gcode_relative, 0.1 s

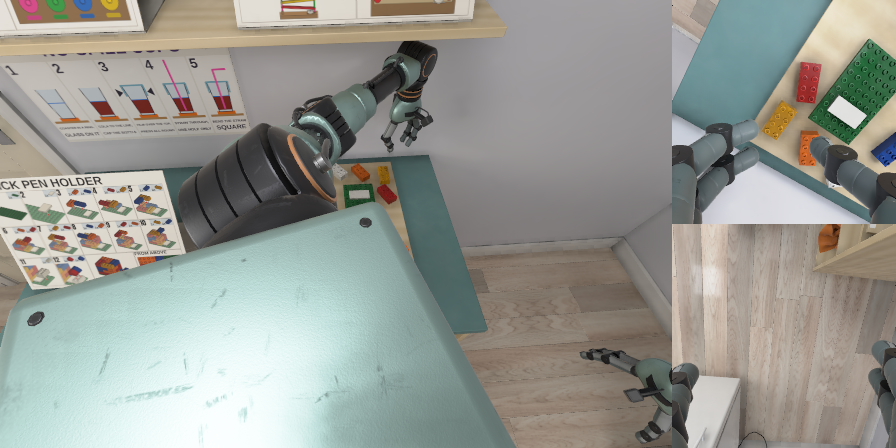R 623 -42 885, -1 4 -100, 11 99 4, 126, tips 0 -75 146, 12 74 147, -12 74 147. L 467 657 987, 0 0 -100, -96 -27 0, 38, tips 0 28 145, 12 -27 147, -12 -27 147. Base. Head 71 55. Camera 78 70 1581, 18 53 -83, 94 -33 0

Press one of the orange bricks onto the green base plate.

T1 G91 G1 X1.0 Y0.9 Z-0.6
T2 G91 G1 X0.5 Y0.3 Z-0.4 A0.0 B0.0 C0.0 S38.5
M100 (base) -1.9 -2.0 0.0
